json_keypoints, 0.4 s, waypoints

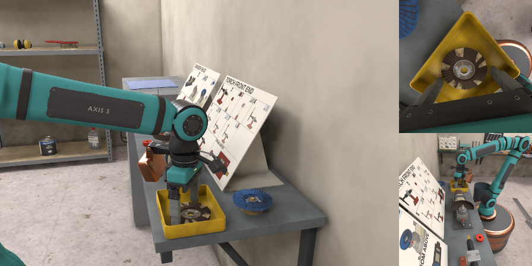R 385 110 22, 0 0 -100, -47 -88 0, 110. Camera 316 -582 445, 14 94 -31, 99 -15 0
{"arm": {"points": [385.1, 110.4, 141.7, 415.2, 167.5, 21.4, 354.6, 52.5, 21.9]}}

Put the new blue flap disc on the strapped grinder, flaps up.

{"arm": {"points": [408.0, 112.7, 187.4, 439.5, 169.2, 67.2, 376.4, 55.5, 67.6]}}
